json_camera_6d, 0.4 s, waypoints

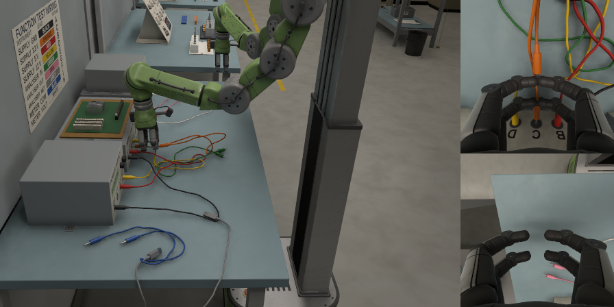R -40 -371 2078, -4 87 49, 7 49 -87, 21, tips 19 -18 130, 18 18 131, -18 18 131, -18 -18 130. L -265 -19 1543, 7 86 50, 6 50 -87, 0, tips 20 7 131, 18 -6 132, -18 -7 130, -18 8 130. Base. Camera 781, 5 -87 -49
{"right": {"position": [-0.040, -0.371, 2.078], "rotation": [0.996, 0.004, 0.085, 0.072, 0.492, -0.868], "gripper": 0.021, "thumb": [0.019, -0.018, 0.130], "index": [0.018, 0.018, 0.131], "middle": [-0.018, 0.018, 0.131], "ring": [-0.018, -0.018, 0.130]}, "left": {"position": [-0.265, -0.019, 1.543], "rotation": [0.996, -0.090, 0.021, 0.063, 0.497, -0.866], "gripper": 0.000, "thumb": [0.020, 0.007, 0.131], "index": [0.018, -0.006, 0.132], "middle": [-0.018, -0.007, 0.130], "ring": [-0.018, 0.008, 0.130]}, "base": [0.000, 0.000, 0.000]}

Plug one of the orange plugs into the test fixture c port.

{"right": {"position": [-0.040, -0.371, 2.078], "rotation": [0.996, 0.004, 0.085, 0.072, 0.492, -0.867], "gripper": 0.021, "thumb": [0.019, -0.018, 0.130], "index": [0.018, 0.019, 0.131], "middle": [-0.018, 0.019, 0.131], "ring": [-0.018, -0.019, 0.131]}, "left": {"position": [-0.269, -0.021, 1.541], "rotation": [0.996, -0.088, 0.022, 0.063, 0.496, -0.866], "gripper": 0.000, "thumb": [0.019, -0.015, 0.112], "index": [0.018, 0.026, 0.101], "middle": [-0.018, 0.023, 0.103], "ring": [-0.018, -0.022, 0.103]}, "base": [0.000, 0.000, 0.000]}
